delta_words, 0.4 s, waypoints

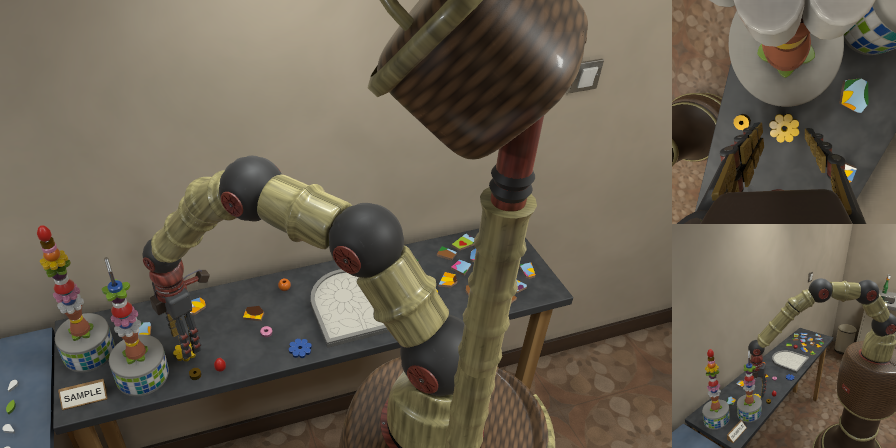R -383 1255 1070, 0 100 0, -63 0 78, 67. Base. Camera 2047, -1 64 77, 100 1 0

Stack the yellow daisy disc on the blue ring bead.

R left 3 down 30 near 1 tipaway 0 close 5 B500500500
